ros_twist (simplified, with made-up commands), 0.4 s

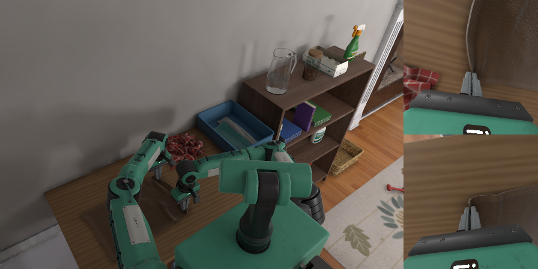R 489 -125 26, 1 5 -100, 0 100 5, 3. L 694 -128 30, 0 4 -100, 1 100 4, 2. Base. Camera -177 371 1158, 57 -49 -66, -62 -78 4

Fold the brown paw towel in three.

right_twist: {linear: {x: -0.003, y: 0.056, z: 0.084}, angular: {x: -0.11, y: 0.01, z: 0.00}}
right_gripper: {position: 0.006}
left_twist: {linear: {x: 0.001, y: 0.060, z: 0.084}, angular: {x: -0.12, y: 0.02, z: 0.00}}
left_gripper: {position: 0.000}
cmd_vel: {linear: {x: 0.000, y: 0.000}, angular: {z: 0.000}}
